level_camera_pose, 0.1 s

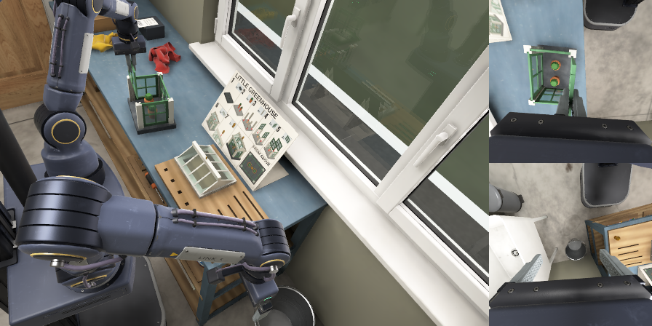R 122 739 261, 0 100 0, -42 0 91, 110. L -310 808 1109, 0 100 0, -92 0 -39, 5. Base. Camera 1845, 12 76 64, 99 -16 0
R530685315500600500458500591110 L422702527500600500408500461005 B500500500

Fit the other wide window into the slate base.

R531685315 L423704527500600500408500460000
